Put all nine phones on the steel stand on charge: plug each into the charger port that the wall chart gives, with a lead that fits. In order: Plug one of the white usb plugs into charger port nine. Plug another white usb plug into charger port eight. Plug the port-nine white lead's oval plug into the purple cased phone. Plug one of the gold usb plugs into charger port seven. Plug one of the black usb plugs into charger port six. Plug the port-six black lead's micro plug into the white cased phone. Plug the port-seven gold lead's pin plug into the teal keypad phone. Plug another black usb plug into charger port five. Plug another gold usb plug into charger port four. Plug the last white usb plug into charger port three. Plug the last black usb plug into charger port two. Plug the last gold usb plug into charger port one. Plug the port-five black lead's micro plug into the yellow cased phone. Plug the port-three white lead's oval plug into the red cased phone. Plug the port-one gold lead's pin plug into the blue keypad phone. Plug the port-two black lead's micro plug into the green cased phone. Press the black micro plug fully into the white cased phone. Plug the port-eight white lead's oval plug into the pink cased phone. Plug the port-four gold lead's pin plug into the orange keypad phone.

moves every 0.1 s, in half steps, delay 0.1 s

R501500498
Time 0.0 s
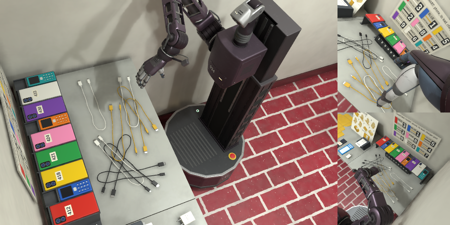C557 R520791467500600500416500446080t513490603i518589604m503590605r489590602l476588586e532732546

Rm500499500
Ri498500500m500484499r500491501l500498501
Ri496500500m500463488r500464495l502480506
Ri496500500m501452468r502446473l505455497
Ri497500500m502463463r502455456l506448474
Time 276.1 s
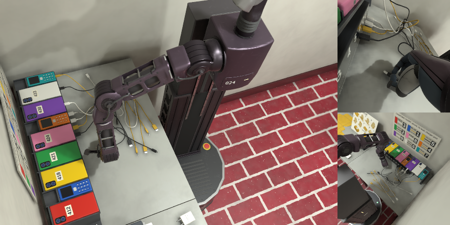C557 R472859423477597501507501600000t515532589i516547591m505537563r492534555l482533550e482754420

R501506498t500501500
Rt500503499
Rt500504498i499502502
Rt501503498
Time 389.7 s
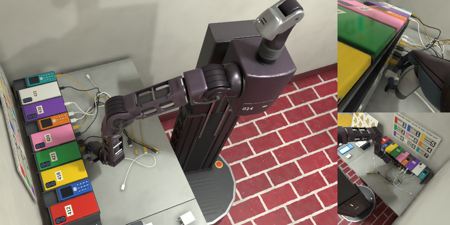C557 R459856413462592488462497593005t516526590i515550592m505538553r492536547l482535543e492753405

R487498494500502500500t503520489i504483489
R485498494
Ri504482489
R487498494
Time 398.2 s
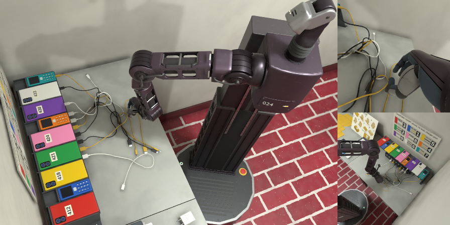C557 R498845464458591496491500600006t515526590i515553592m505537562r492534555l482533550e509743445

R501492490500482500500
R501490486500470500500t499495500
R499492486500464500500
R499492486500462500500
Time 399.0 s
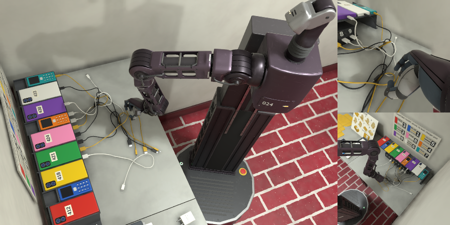C557 R498843459463591479451500587015t514520591i514559592m505537562r492534555l482533550e509742446

R499496486500460500500
R499498486500462500500
R499498486500462500500
R499498486500460500500
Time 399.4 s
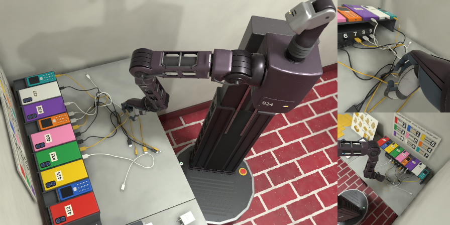C557 R497843456471591470429500570015t514520591i514559592m505537562r492534555l482533550e509742447

R499498486500460500500
R499498486500462500500
R499498486500462500500
R497500486500462500500
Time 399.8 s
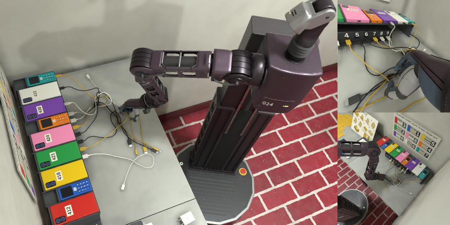C557 R497843453480591463412500547015t514520591i514559592m505537562r492534555l482533550e510742448

R497500486500462500500
R499500484498462500500
R499500484498462500500
R499500486500462502500
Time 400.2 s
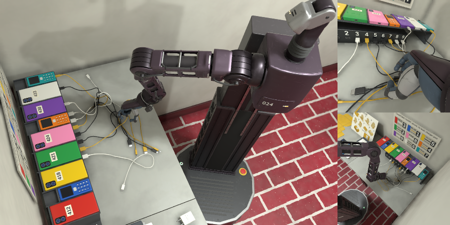C557 R497843450491591458402500521015t514520591i514559592m505537562r492534555l482533550e510742449

R497500486500462502500
R497500484500462500500
R497500484500462500500
R497500484500460500500
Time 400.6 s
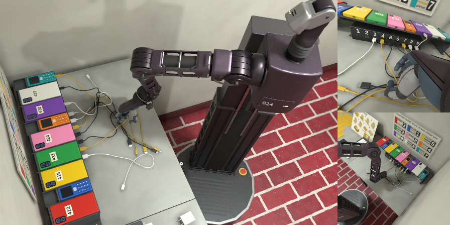C557 R496843447503591458400500494015t514520591i514559592m505537562r492534555l482533550e510743450

R497502484500462500500
R499502484500466500500
R499502484500472500500
R499502486500478500500
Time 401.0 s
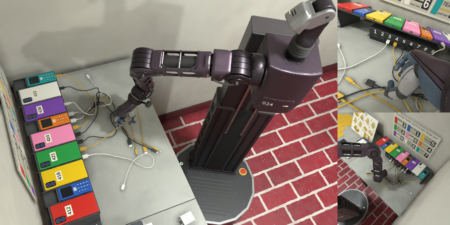C557 R496844444513591460405500468015t514520591i514559592m505537562r492534555l482533550e510743450

R499502488500486500500
R501502492
hold
hold
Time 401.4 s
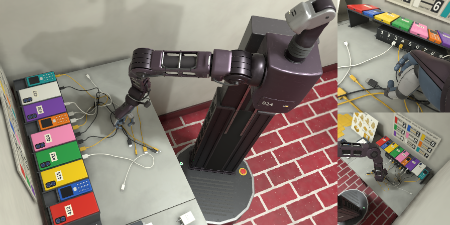C557 R496845442517590461408500460015t514520591i514559592m505537562r492534555l482533550e510744450

hold
R510506481500500502500t501502499i501498499
R519516464500502504500t501505498i501495498m500500498r500500499l500500499
R528532452500506504500t500502500i500498500m499500500r500499500l500499500
R531544451500506504500t500504499i500496499m500500499r500500499l500500499
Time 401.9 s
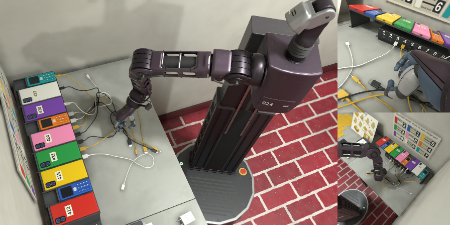C557 R497846439516591460408499461012t514522590i515557591m505537562r492534555l482533549e511745450

R522550460498506504500t500499501i500500501m500500501r500500501l500500501
R514548475500504504500i500501501l500500501
R507540487
R505530494500502502500
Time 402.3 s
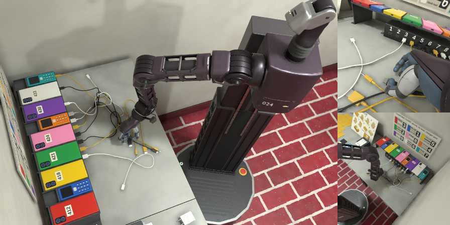C557 R502856431512591459407496465010t514523590i515556591m505537562r492534556l482533550e514754450

R502522496t500499500
R502514498
R500508502
R499504508
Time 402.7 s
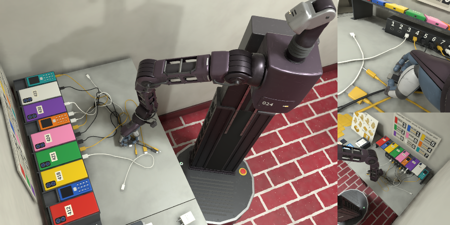C557 R502861431511591459406495465012t514522590i514557592m505537562r492534556l482533550e516759450

R497502512
R495502516
R497502516t498500501
R497502512t497500501
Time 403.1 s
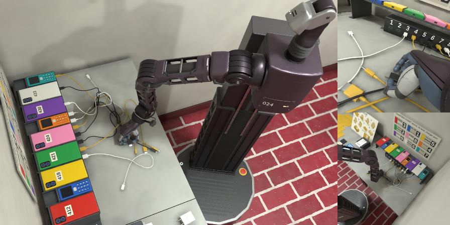C557 R501862432511590459406496466012t516522590i514557592m505537562r492534556l482533550e516759451

R499500508
Rt496499501
hold
Rt496499500
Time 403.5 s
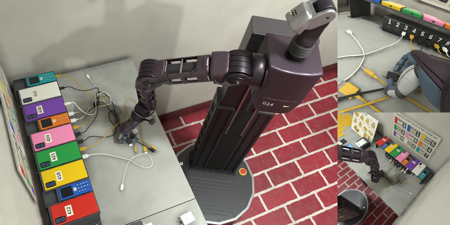C557 R501861434511591459406496466012t516522591i514557592m505537562r492534556l482533550e517759451

hold
Rt497503500i500496500
Rt499504500i501495500
Rt499504500i500495500
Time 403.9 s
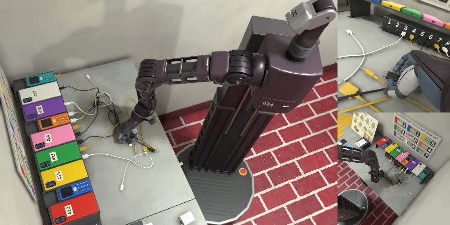C557 R501861434511591459406496466011t515522590i514556592m505537562r492534556l482533550e517759451

Rt499504500i501495500
Ri501495500
Rt499502500i500499500
Rt499503498i501496498r500500499
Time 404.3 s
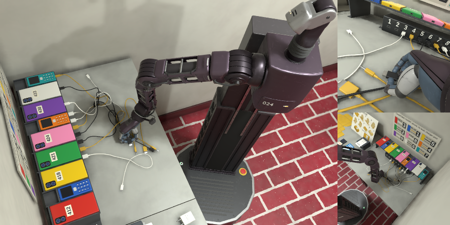C557 R501861434511591459406496466006t516525591i515551592m505537562r492534556l482533550e517759451

R500502498t499508496i501492495m500500497r500500497l500500498
Rt500511495i502489494l501500498
R500494498500498500500
R500486498502498498500m500500497r500500498l501500498
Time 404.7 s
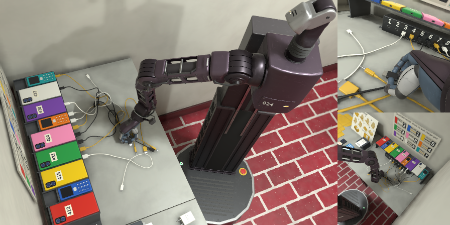C557 R501862434511591459406496466005t516525590i515549592m505537560r492534554l482533549e517759451

R500476498502498496500r500500498
R502466498503496494500t500511495i501489494m500500497r500500498l500500498
R502472498
Rm500500497r500500498l500500498
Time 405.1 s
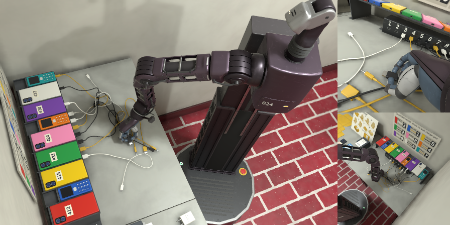C557 R501857434514591461407499464005t516525590i515549592m505537557r492534552l483533547e514754450

R502498498500500498500
hold
Rm500501498r500501498l500501498
R502498498500504500500
